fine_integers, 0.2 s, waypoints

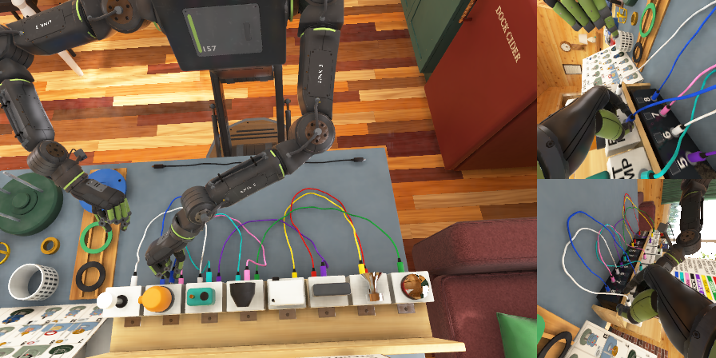R 484 -320 168, 72 -2 -69, -2 100 -4, 12, tips 15 28 124, 15 66 125, 7 43 74, -10 40 66, -22 39 60. L 606 -174 150, 67 2 -74, -3 100 1, 0, tips 13 -37 124, 19 -58 125, 7 -45 62, -11 -43 56, -22 -42 51. Base. Camera 706 96 988, -37 -2 -93, 5 100 -4
48367,-31992,16817,-375,23355,-389,1215,1531,2770,12427,1501,6637,12518,653,4333,7428,-1026,3990,6592,-2162,3874,5991,60631,-17448,14958,-334,24039,209,0,1303,-3656,12375,1918,-5781,12487,688,-4519,6240,-1052,-4278,5596,-2180,-4158,5106,0,0,0

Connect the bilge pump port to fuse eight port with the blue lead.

48363,-32024,16734,-374,23336,-402,1292,1526,2743,12430,1513,6694,12542,567,4347,7467,-1031,3988,6594,-2137,3878,6004,61330,-17330,14924,-313,24034,207,0,1865,-6478,11121,2084,-3128,11169,685,-4528,6330,-981,-4307,5646,-2132,-4160,5108,22,-5,0
